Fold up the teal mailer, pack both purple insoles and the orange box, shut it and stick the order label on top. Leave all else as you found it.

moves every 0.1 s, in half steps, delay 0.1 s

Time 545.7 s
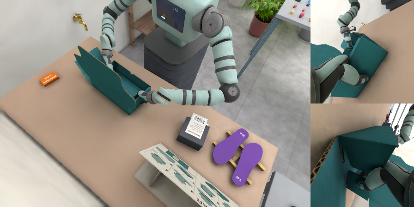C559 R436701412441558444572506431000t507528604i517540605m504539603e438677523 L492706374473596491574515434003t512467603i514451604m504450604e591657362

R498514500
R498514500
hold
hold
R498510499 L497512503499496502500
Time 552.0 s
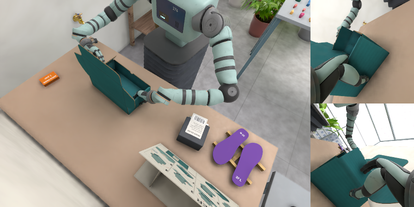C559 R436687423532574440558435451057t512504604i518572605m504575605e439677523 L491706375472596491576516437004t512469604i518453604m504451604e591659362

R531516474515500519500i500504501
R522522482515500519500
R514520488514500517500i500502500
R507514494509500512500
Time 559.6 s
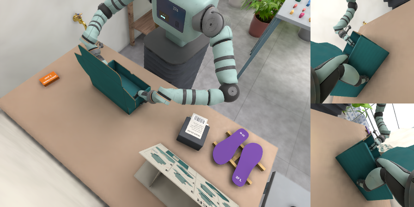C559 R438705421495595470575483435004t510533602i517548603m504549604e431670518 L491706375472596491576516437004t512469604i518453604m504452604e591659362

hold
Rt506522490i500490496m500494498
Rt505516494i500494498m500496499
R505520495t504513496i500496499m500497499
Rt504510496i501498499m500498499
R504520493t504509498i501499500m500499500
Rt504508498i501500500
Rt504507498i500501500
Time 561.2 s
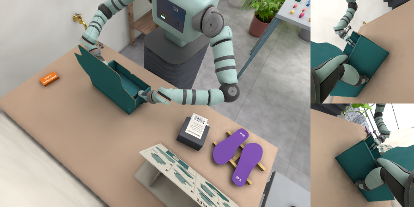C559 R438706420496595470575483436009t511528604i518550604m504550604e431671517 L491706375472596491576516437004t512469604i518453604m504452604e591659362

Rt502504499
R501520498i500501500
R501520498t502504499
R501520498500500500500t502504499i500501500
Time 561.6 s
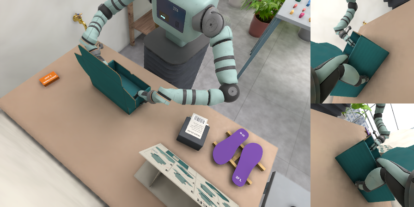C559 R439706420497595470575482436012t511527604i518552604m504551604e431671517 L491706375472596491576516437003t512469604i518453604m504452604e591659362

hold
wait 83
Rt502502500i500502501m500502501 Lt503480492i499509496m500504498
Rt502489502i500513503m500514503 Lt500497499i500502500m500501500
Rt502472501i500525502m500526503 Lt500501500i500499500m500499500
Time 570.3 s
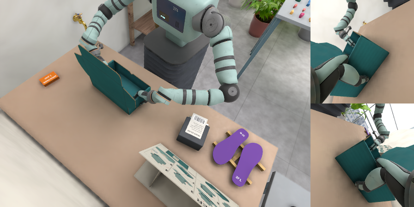C559 R439706420498595470575481436014t511526604i518553604m504551604e432671517 L491706375472596491576516437004t512469604i518453604m504452604e591659362

Rt501466499i500532499m500530501 Lt500501500i500498500m500498500
R498516499i500524497m500526498 Lt500501500i500498500m500498500
Rt502477496 Lt500501500i500497500m500497500
Rt504483495 Lt501508499i500492500m500492500
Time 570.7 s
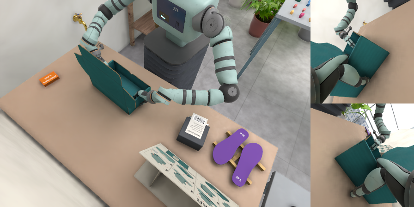C559 R439707419497595470575482436071t510500606i518585605m503582607e432671517 L491706375472595491576517437009t511472605i519451604m503450604e591659363

Rt504488496 Lt501515499i500486501m500487501
R498514500498500500500t502494498 Lt501519499i500481501m500485501
Rt500502501 Lt501519500i499480501m500483501
Rt499506502 Lt500517500i499480500m500481500
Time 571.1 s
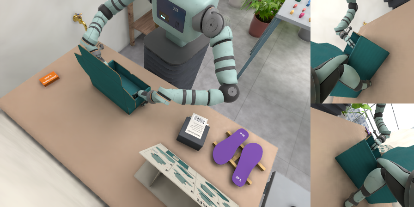C559 R439707419497595470575482436081t514483601i518588605m503589605e432671517 L491706375471595491576517437034t512484604i519438605m503438605e591659363

Lt500516501i499484500m500480500
Lt500515499i500488499m500483500
Rt499502501 Li500493499
Li500496499
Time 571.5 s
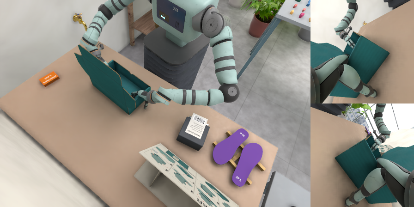C559 R439707419497595470575482436081t513488603i518588605m503589605e432671517 L491706375471595491576517437077t512505605i518415605m503415606e591659363

hold
Rt500502501
hold
hold
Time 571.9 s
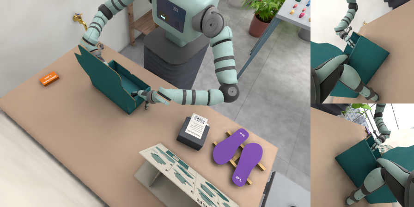C559 R439707419497595470575482436081t513489603i518588605m503589605e432671517 L491706375471595491576517437080t513510603i518411604m503410606e591659363

hold
hold
hold
hold
hold
hold
Rt500499500
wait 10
Rt501501500
hold
hold
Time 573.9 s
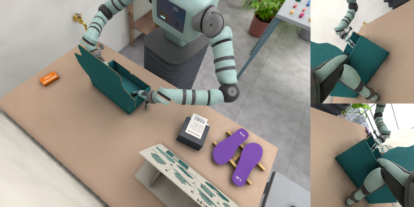C559 R439707419497595470575482436081t513489603i518588605m503589605e432671517 L491706375471595491576517437080t513510603i518411604m503410606e591659363

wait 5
Rt501502500
hold
Rt501503500
Rt501503501
Rt501503501
Rt501504501
hold
hold
R498514500
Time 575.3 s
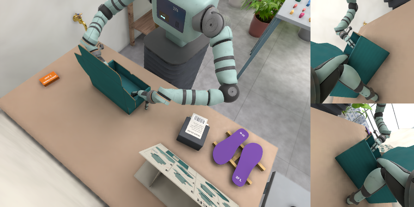C559 R439707419496595470575483436081t513492603i518588605m503589605e432671517 L491706375471595491576517437080t513510603i518411604m503410606e591659363

Rt502502500
R498498500500500500500 L500502500495500497500
R499460502503500505500 L502466501490500492500
R499420504507500511500t500498500 L503426503487500489500
R500400510509500512500t499496500 L509404504489500488500
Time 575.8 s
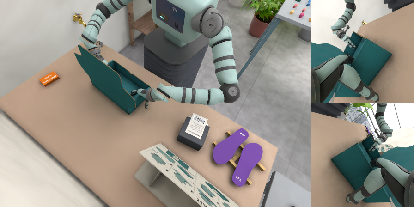C559 R438701420493596473575487435081t514494603i518588605m503589605e430669517 L491701375475596488576511436080t513510603i518411604m503410606e591656361

R499396515509500512500 L515398503489500490500
R494398518507502511500t499498500 L520400499490498492500
R489400523504504509500e473436509 L526402496493496496500
R487402530499506506500 L531404492494494499500
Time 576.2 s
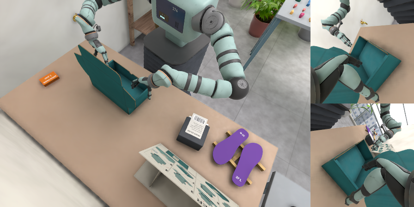C559 R437678423484596478575498434081t513490603i518588605m503589605e421653516 L495678375482596480577501437080t513510603i518411604m503410606e590640355

R486404534497506505500 L535406490494494501500
R481406533497504505500 L536406489497496503500
R477408524497500503500 L527408483497500503500
R474412502499490502500 L504414474496510501500
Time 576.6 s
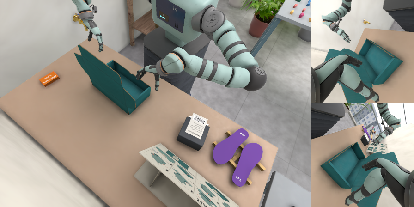C559 R433656430479595477573500431081t513490603i518588605m503589605e417638522 L502657372481595475580500439080t513510603i518411604m503410606e598624355

R472426476499480502500 L480430468496522501500
R474454451500472502500 L455456466498530500500
R478476435500466502500 L441476467500534498500
R481490431500464502500 L435490470500536498500
